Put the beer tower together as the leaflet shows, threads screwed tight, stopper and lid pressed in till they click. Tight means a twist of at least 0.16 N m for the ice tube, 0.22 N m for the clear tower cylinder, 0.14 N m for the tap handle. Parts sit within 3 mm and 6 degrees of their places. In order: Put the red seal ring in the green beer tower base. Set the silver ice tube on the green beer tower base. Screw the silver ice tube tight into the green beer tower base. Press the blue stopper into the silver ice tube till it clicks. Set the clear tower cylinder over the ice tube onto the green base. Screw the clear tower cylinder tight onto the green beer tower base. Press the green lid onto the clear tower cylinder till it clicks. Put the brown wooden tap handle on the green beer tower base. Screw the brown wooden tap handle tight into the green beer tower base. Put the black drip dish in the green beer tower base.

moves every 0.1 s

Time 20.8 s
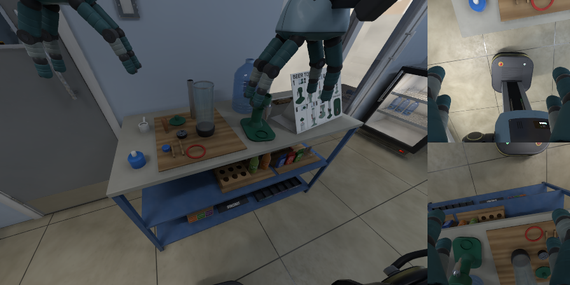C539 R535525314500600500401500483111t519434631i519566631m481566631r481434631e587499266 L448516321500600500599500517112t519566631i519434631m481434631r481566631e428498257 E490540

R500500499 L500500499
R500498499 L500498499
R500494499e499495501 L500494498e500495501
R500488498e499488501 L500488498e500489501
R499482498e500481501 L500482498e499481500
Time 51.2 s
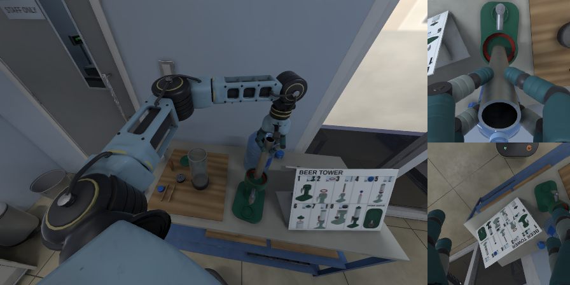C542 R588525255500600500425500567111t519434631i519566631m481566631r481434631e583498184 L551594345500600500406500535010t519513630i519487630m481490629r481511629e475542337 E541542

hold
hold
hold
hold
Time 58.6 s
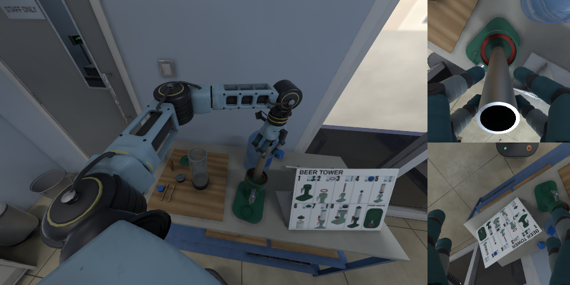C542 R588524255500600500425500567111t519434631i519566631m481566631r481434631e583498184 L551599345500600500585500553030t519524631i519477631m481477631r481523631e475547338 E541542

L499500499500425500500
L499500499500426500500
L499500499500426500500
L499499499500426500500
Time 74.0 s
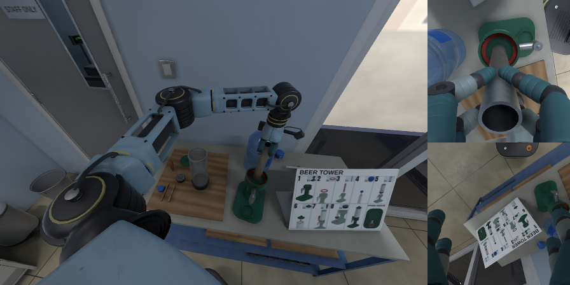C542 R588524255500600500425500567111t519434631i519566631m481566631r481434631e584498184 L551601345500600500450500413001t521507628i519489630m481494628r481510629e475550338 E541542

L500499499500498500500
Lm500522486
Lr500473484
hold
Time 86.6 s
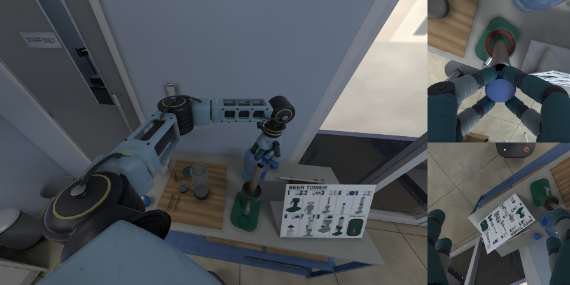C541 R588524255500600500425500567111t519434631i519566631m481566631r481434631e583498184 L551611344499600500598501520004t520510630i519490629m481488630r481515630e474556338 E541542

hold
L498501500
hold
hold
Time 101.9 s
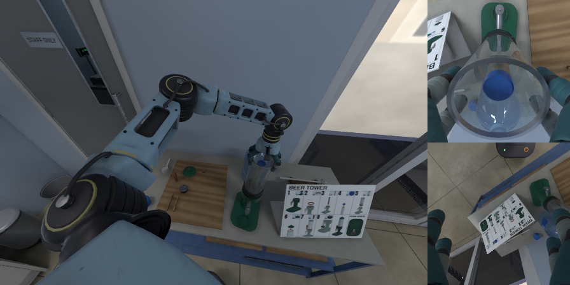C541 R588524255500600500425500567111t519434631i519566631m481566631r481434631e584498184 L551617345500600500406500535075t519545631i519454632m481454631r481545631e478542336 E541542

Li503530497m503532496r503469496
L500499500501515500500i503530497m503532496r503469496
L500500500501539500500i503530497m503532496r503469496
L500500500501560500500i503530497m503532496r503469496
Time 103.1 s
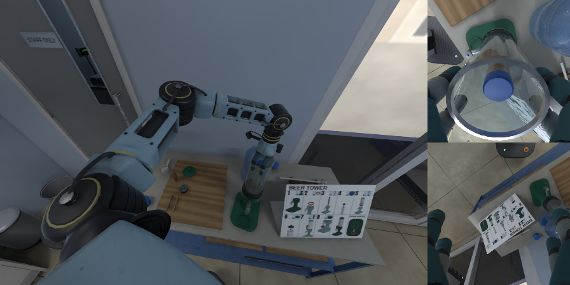C541 R588524255500600500425500567111t519434631i519566631m481566631r481434631e584498184 L551617345500600500568500573075t519545631i519454632m481454631r481545631e477546337 E541542

L499500500500573500500i503531497m503532496r503470496
L499500500500573499500i503531497m503532496r503470496
L499500500500573499500i503531497m503532496r503470496
L499500500500573499500i503531496m503532495r503470495e501502500
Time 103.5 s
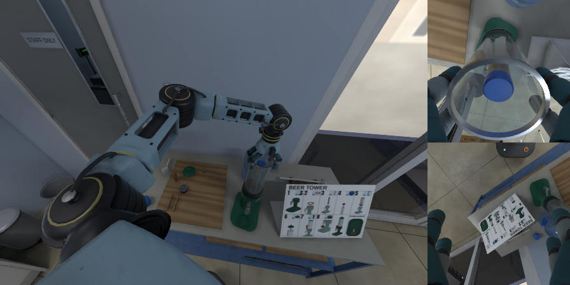C541 R588524255500600500425500567111t519434631i519566631m481566631r481434631e584498184 L551618345500600499600500495075t519545631i519454632m481454631r481545631e476548338 E541542

L499500500500573500500i503531496m503532495r503470495
L499500500500573500500i503531497m503532496r503470496
L499500500500573500500i503530497m503532496r503470496
L499500500500573500500i503530497m503532496r503470496
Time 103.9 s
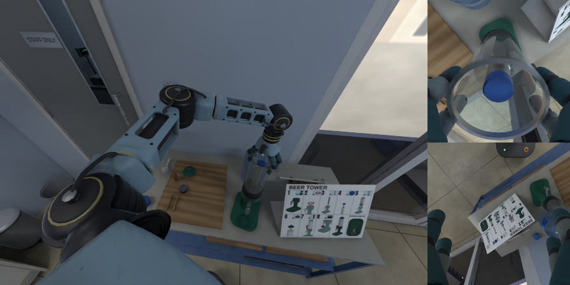C541 R588524255500600500425500567111t519434631i519566631m481566631r481434631e584498184 L551617345500600500561500421075t519545631i519454632m481454631r481545631e476549338 E541542

L499500500500573500500i503530497m503532496r503470496
L500500500499573500500i503530497m503532496r503470496
L500500500499573500500i503530497m503532496r503470496e502503500
L500500500500573500500i503530497m503532496r503470496
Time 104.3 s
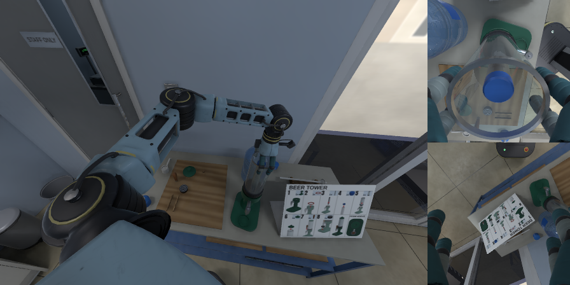C541 R588524255500600500425500567111t519434631i519566631m481566631r481434631e584498184 L552618345500600500479500402075t519545631i519454632m481454631r481545631e476551338 E541542

L500500500500573500500i503530497m503532496r503470496
L500500500500573500500i503530497m503532496r503469496
L500500500500573500500t499480499i503529497m503530496r503471496e502502500
L500501500500558500500t499490500i501514500m501515500r501486500
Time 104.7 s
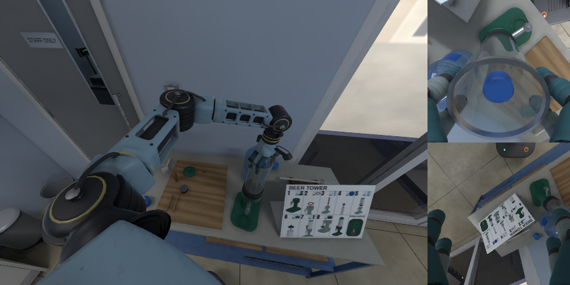C541 R588525255500600500425500567111t519434631i519566631m481566631r481434631e584498184 L552618345500600500412500452075t519545631i519454632m481454631r481545631e476552338 E541542

L500501500500534501500t500501500i500499500m500499500r500501500
L500501500500498501500t500502500i500497500m500497500r500502500
L500501500500464500500t500504500i500495500m500495500r500504500
L500500500500440500500t500510500i500489500m500489500r500510500
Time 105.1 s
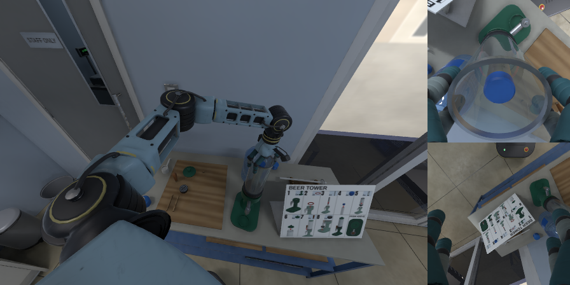C541 R588525255500600500425500567111t519434631i519566631m481566631r481434631e584498184 L551619345500600500415500447083t519550631i519451632m481451631r481549631e476552338 E541542

L499499499500429500500t500511500m500491500r500511500e502495499
L499499498500426500500i500494500m500494500
L498499498500425500500t500502500r500503500
L499499498500425500500t500499500
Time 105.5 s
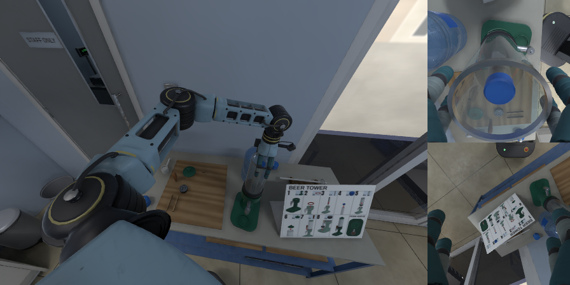C542 R588524255500600500425500567111t519434631i519566631m481566631r481434631e583498184 L551618345499600500485499401099t519559631i519443632m481443631r481558631e476550338 E541542

L499499499500425500500t500498500r500499500
L499499500500426500500
L499500500501426500500r500499500
L499500499501426500500e501495499
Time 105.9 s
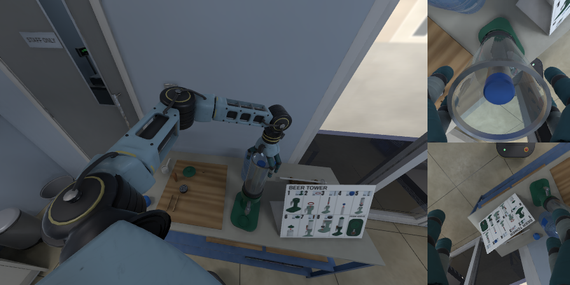C542 R588524255500600500425500567111t519434631i519566631m481566631r481434631e584498184 L551618345500600499567500426098t519557631i519443632m481443631r481557631e476550338 E541542

L499499499500425500500
L499499498500425500500
L499499499500426500500
L499499499500426500500
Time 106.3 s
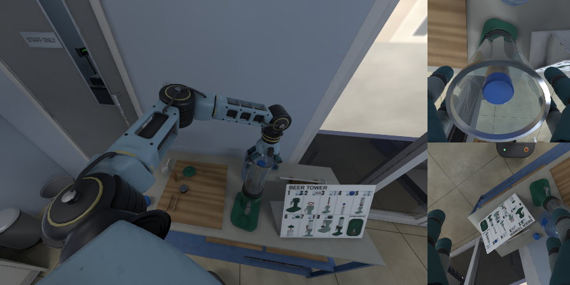C541 R588524255500600500425500567111t519434631i519566631m481566631r481434631e583498184 L551618345500600500600500504098t519557631i519443632m481443631r481557631e476548338 E541542

L499499499500426500500
L499500499500425500500e503496499
L499500499500425500500
L499500499500426500500
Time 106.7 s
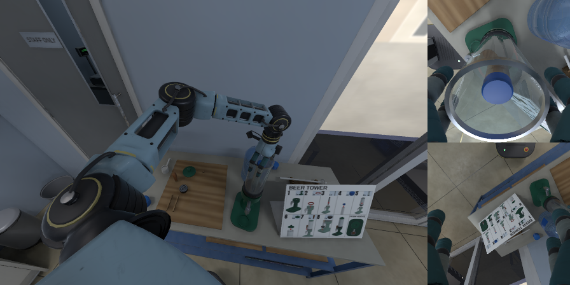C542 R588524255500600500425500567111t519434631i519566631m481566631r481434631e584498184 L551618345501600500560500580098t519557631i519443632m481443631r481557631e476547337 E541542

L499499499500426500500
L499499499500426500500e504493498
L499499499500425500500
L499499499500425500500
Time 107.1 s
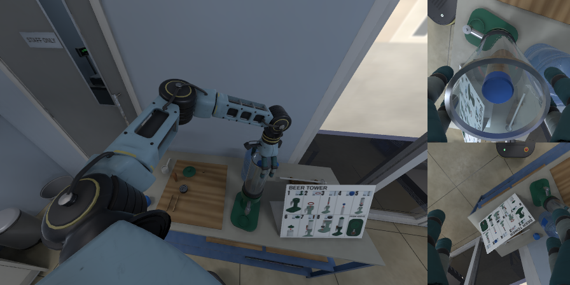C542 R588525255500600500425500567111t519434631i519566631m481566631r481434631e584498184 L551619345501600501477499597098t519557631i519443632m481443631r481557631e477545337 E541542

L499499499500426500500t500499500
L499499499499426500500t500496500i500503499m500504500r500496500
L499500499499426500500t500495500i500504500m500505500r500495500
L499499499500440500500t500488500i500510500m500511500r500489500
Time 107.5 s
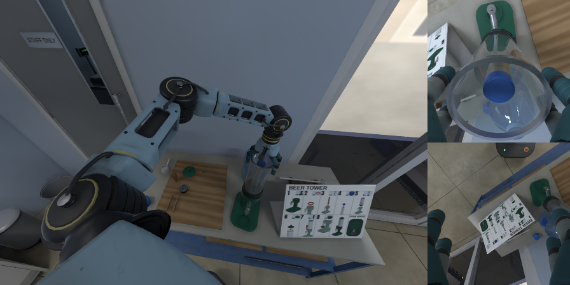C542 R588525255500600500425500567111t519434631i519566631m481566631r481434631e584498184 L551619345500600500411500545091t519553631i519446631m481447631r481553631e477544337 E541542

L499499499500464500500t500488500i500511500m500511500r500489500
L499499499500485500500t500490500i500511500m500511500r500489500
Lt500498500i500501500m500501500r500499500
Lt500490500i500512500m500512500r500488500
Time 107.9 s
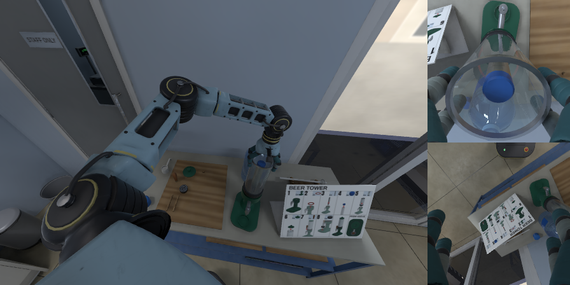C542 R588524255500600500425500567111t519434631i519566631m481566631r481434631e584498184 L551618345500600500403500525079t519547631i519452631m481453631r481546631e478544336 E541542

Lt500482499i500525499m500525498r500476498
Lt500478499i500531498m500531497r500470497
hold
L500499498500506500500
L499499498500527500500
L499500498500550500500
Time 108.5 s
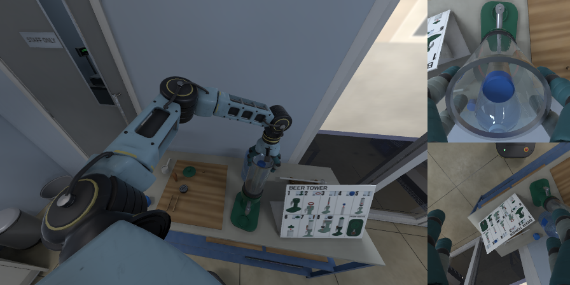C542 R588525255500600500425500567111t519434631i519566631m481566631r481434631e584498184 L551618345500600500409500541076t519546631i519453632m481455631r481545631e478544336 E541542

L499500498500566500500e500502500
L499500498500572500500
L499500499500574500500
L499500499500575500500
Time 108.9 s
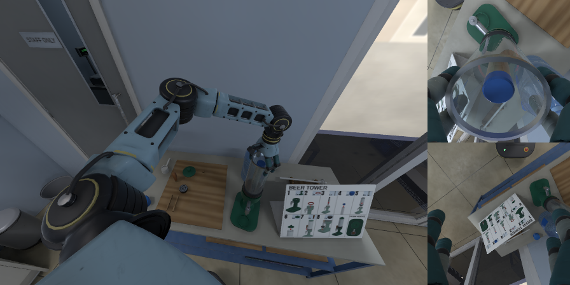C542 R588524255500600500425500567111t519434631i519566631m481566631r481434631e583498184 L551618345500600500470500595076t519545631i519453632m481455631r481545631e477545337 E541542

L499500499500575500500
L498500499500574500500
L498500499500574499500
L498500500500574499500
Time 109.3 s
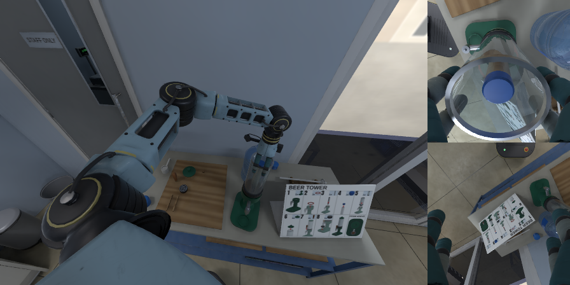C541 R588524255500600500425500567111t519434631i519566631m481566631r481434631e583498184 L551619345500600500554500584076t519545631i519453632m481454631r481544631e476547337 E541542

L498500500500575500500e501502500
L498500500500574500500
L499500500500574500500
L499500501500574500500
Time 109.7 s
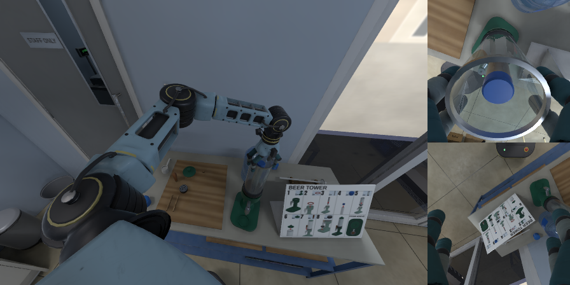C541 R588525255500600500425500567111t519434631i519566631m481566631r481434631e584498184 L551619345500600500597500522076t519545631i519453632m481454631r481544631e476548338 E541542

L499500501500575500500
L499500501500574500500
L499500501500574500500
L500500501500574500500
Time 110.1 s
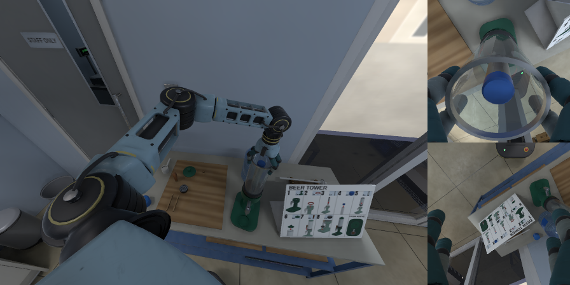C541 R588525255500600500425500567111t519434631i519566631m481566631r481434631e584498184 L551619345500600500579500439076t519545631i519453632m481454632r481544631e477550338 E541542

L500500501500574500500e502500499
L500500501500574500500
L500500501500575500500
L501500501500575500500
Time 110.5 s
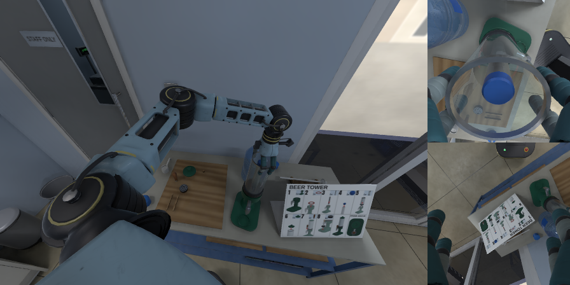C541 R588523255500600500425500567111t519434631i519566631m481566631r481434631e584498185 L551618345500600500503500400076t519545631i519453632m481454632r481544631e477550338 E541542

L501500500500574500500
L501500500500574500500
L501500500500574500500e502502500
L501500499500569500500t499486500i500521499m500521499r500480499
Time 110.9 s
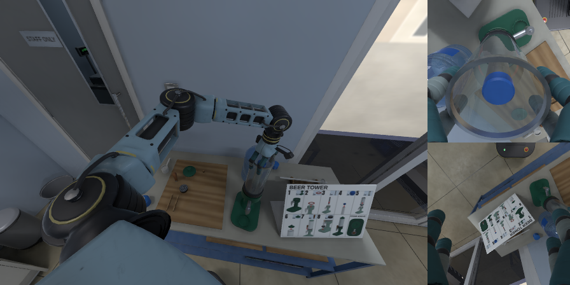C541 R588524255500600500425500567111t519434631i519566631m481566631r481434631e584498184 L551618345500600500425500434076t519545631i519453632m481455632r481544631e477551338 E541542

L501500499500547500500t500496500i500506500m500506500r500494500
L501500499500519500500t500501500i500499500m500499500r500501500
L500500499500482500500t500503500i500496500m500496500r500503500
L500499499500454500500t500506500i500494500m500494500r500505500
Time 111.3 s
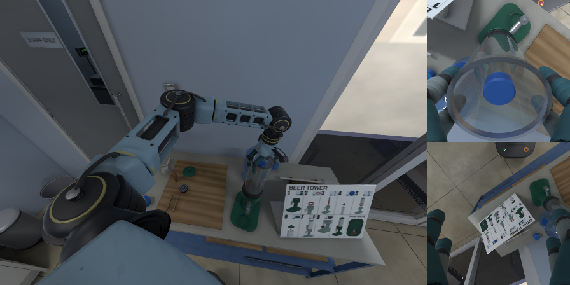C542 R588524255500600500425500567111t519434631i519566631m481566631r481434631e584498184 L551619345500600500410500456082t519549631i519451632m481452632r481548631e476552338 E541542

L500499498500437500500t500511500i500488500m500488500r500511500
L500499498500432500500t499509500i500492500m500492500r500512500e503495499
L499499499500431500500t499505500i500496499r500508499
L499499499500431500500t499500500r500502499
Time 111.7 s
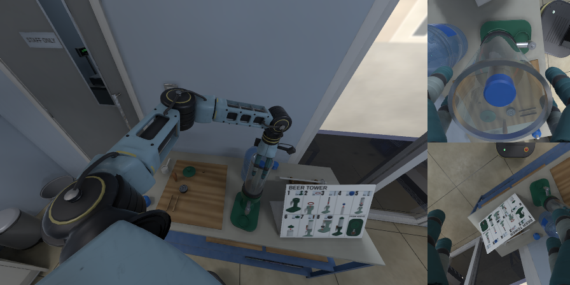C542 R588524255500600500425500567111t519434631i519566631m481566631r481434631e583498184 L551619345499600500458499409099t519558631i519442632m481444632r481558631e476551338 E541542

L499500499500430500500t500499500
L499500499500430500500r500498500
L499500499500430500500
L499499499501431500500t500496500i500504500m500503499r500495500
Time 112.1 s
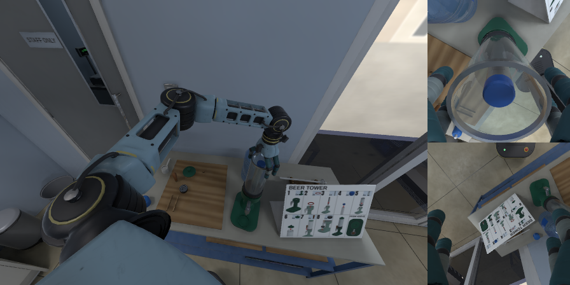C542 R588524255500600500425500567111t519434631i519566631m481566631r481434631e584498184 L551619345500600499548499412097t519557631i519443631m481444632r481557631e476551338 E541542

L499499499501431500500t500494501i500510502m500508501r500490502
L499499499500436500500t500494500i500506500m500504499r500494500e503494499
L499499499500455500500t500488500i500512500m500511500r500488500
Lt500489499i500510499m500510499
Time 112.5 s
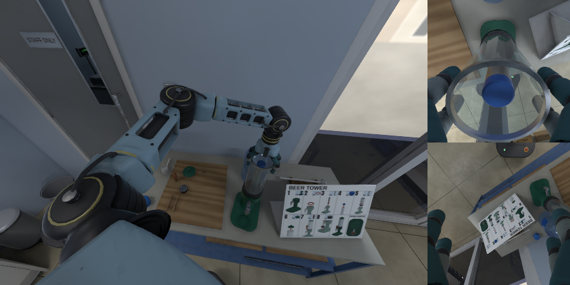C542 R588524255500600500425500567111t519434631i519566631m481566631r481434631e584498184 L551619345500600499591500458082t519549631i519451631m481450631r481549631e476549338 E541542

Lt500496500i500506500m500507500r500494500
L499499499500504500500t500492500i500517500m500517500r500483500
L499500499500525500500t500484500i500529498m500530498r500471498
L499501499500546500500t500481499i500532497m500532497r500468497
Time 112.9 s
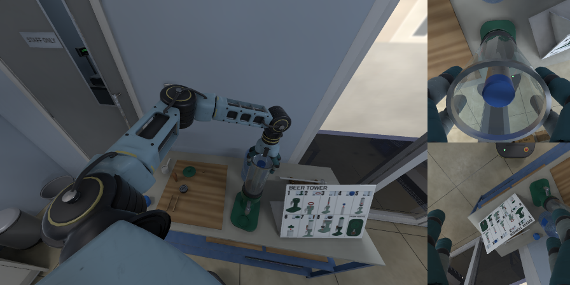C542 R588524255500600500425500567111t519434631i519566631m481566631r481434631e584498184 L551619345500600499587500450074t519545631i519455631m481454631r481546631e477549337 E541542

L499503499500562500500r500468496
L499503499500562500500i500530496
L499503499500544500500
hold
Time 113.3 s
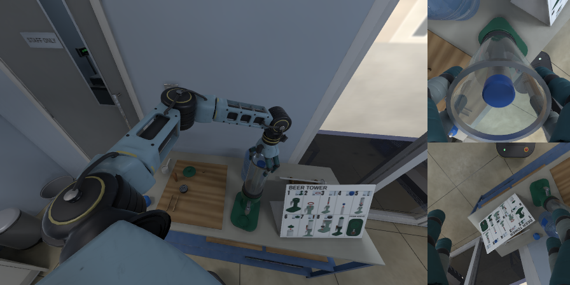C541 R588525255500600500425500567111t519434631i519566631m481566631r481434631e584498184 L552620345500600500543500410074t519545631i519455631m481454631r481546631e477551338 E541542

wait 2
L499503499500500500500
hold
L499503499500505500500t499480499i500533496m500533496r500466496
L499503500500511500500i500533495m500534496r500465495
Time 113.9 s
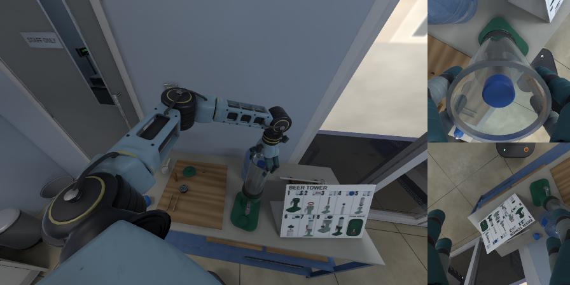C541 R588525255500600500425500567111t519434631i519566631m481566631r481434631e584498184 L552620345500600500536500407074t519545631i519455631m481454631r481546631e477551338 E541542

L499503500500517500500
L498503500500520500500
L498503500500521500500
L498503500500522500500
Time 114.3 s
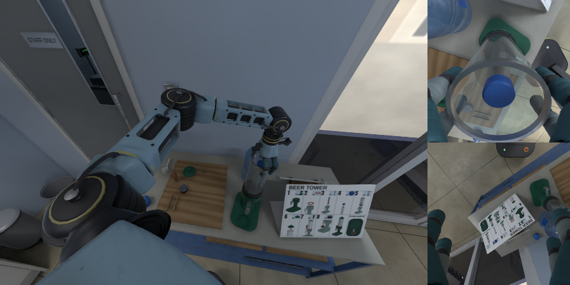C541 R588525255500600500425500567111t519434631i519566631m481566631r481434631e584498184 L552620346500600500515500401074t519545631i519455631m481454631r481546631e477551338 E541542

L499503500500522500500
L499503500500522500500
L499503500500521500500
L499503500500521500500
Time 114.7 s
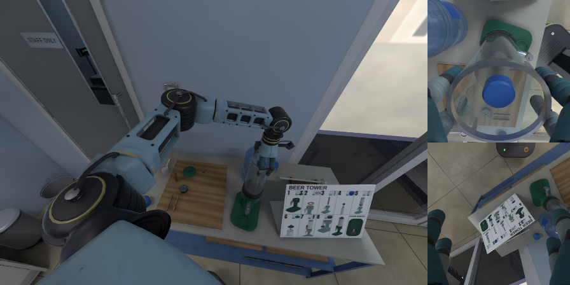C541 R588524255500600500425500567111t519434631i519566631m481566631r481434631e584498184 L552620346500600500490500401073t519545631i519455631m481454631r481546631e477552338 E541542

L499503500500522500500
L498503500500522500500
L498503500500519500500
L499503500500515500500
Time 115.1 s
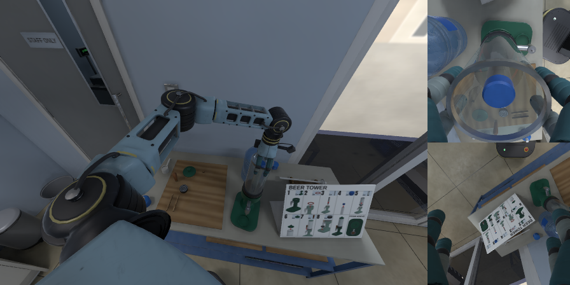C541 R588525255500600500425500567111t519434631i519566631m481566631r481434631e584498184 L552620345500600500466500406073t519545631i519455631m481454631r481546631e477552338 E541542

L499500500500500500500
L499500500500495500500
hold
hold
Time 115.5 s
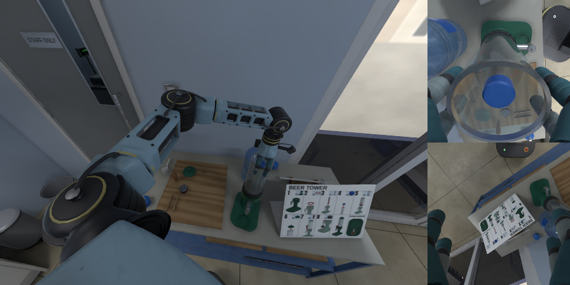C541 R588524255500600500425500567111t519434631i519566631m481566631r481434631e584498184 L552620345499600500466500406073t519545631i519455631m481454631r481546631e477552338 E541542

hold
L499499500t500481499i500530496m500531496r500468496
L499496500t500492500i500514500m500514500r500485500
L499483500500498500500t500501500i500499500m500499500r500501500
L498466500t500503500i500497500m500497500r500503500
L496444502500496499500t500504500i500495500m500495500r500504500
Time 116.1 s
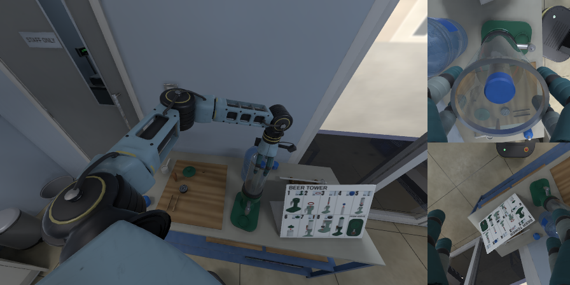C542 R588524255500600500425500567111t519434631i519566631m481566631r481434631e583498184 L551618345499600500466500406077t519547631i519454632m481453631r481548631e475550338 E541542

L490435504500494500500t500510500i500488500m500488500r500509500
L477443513500486500500t499510500i500491500m500491500r500510500
L464459522500478500500t500493500i500506499m500506499r500494500
L450483532500469500500r500489499
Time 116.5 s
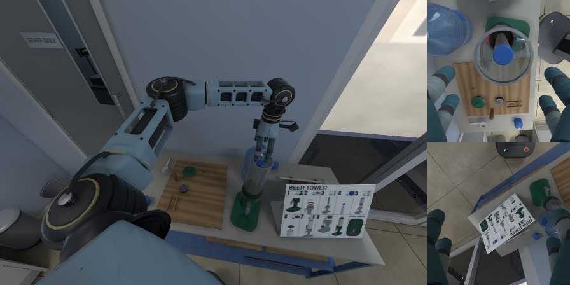C541 R588524255500600500425500567111t519434631i519566631m481566631r481434631e583498184 L546597349500600501479501402093t519556631i519446632m481445632r481556631e469543339 E541542

L441501538500463501500r500489500e453502503
L435513541500460501500t500489500i500511500m500511500r500489500e451507501
L434518541500459500500t500489500i500512500m500512500r500488500e452507498
L434520539500459500500t500495500i500506500r500489500
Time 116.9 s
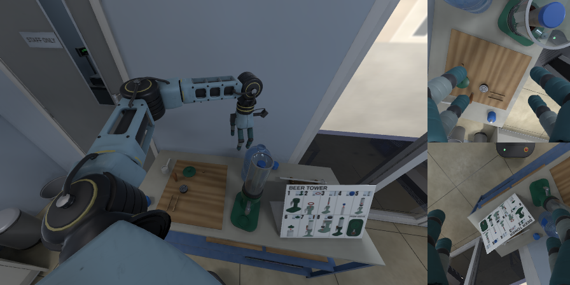C542 R588525255500600500425500567111t519434631i519566631m481566631r481434631e584498183 L526599363500600500524500403063t519539631i519460631m481459631r481542631e452545339 E541542

L436522539500459500500t500495500i500505500m500505500r500496500
L437523539500460501500t500499500i500501500m500501500
L437525540500460501500t500493499i500510499m500508499r500492499
L437526540500461501500t500499500i500501500m500501500r500499500
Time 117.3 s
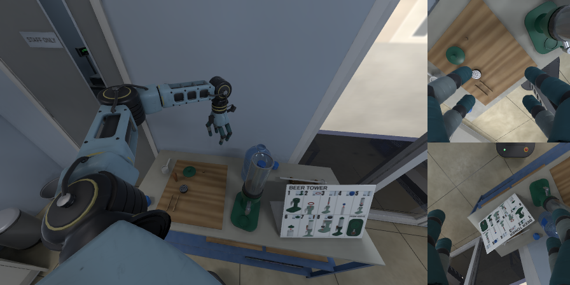C541 R588524255500600500425500567111t519434631i519566631m481566631r481434631e584498184 L504607377500600500566500425054t519535631i519465631m481465631r481536631e439549337 E541542

L438528540501461500500t500493499i500510499m500511499r500489499
L439529539501461500500t500502500i500498500m500498500r500501500
L439529539501461501500
L440530538501462501500
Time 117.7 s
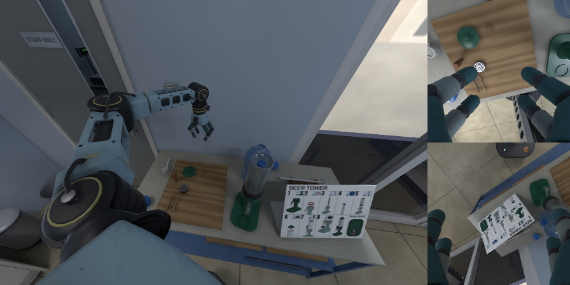C542 R588524255500600500425500567111t519434631i519566631m481566631r481434631e584498184 L486616389501600500590499457046t519532631i519469631m481470631r481531631e432553334 E541542

L441531538501462501500
L443532537501464500500e510508506
L447531534501466500500
L459529527502473501500
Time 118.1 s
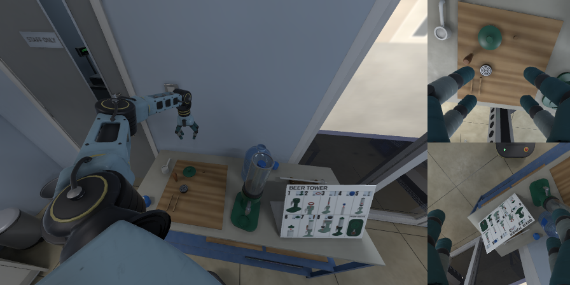C542 R588524255500600500425500567111t519434631i519566631m481566631r481434631e584498184 L464628404501600499600499505052t519534631i519466631m481466631r481534631e435556335 E541542

L472526518502482501500
L486518509502491501500
L495509503
hold
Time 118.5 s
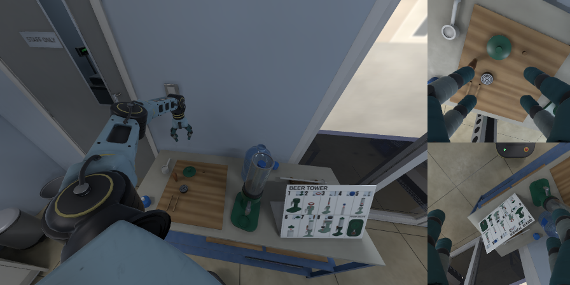C542 R588524255500600500425500567111t519434631i519566631m481566631r481434631e584498183 L456635409500600500598500521052t519534631i519466631m481466631r481534631e439560336 E541542

hold
hold
L501499498500500500500
hold
hold
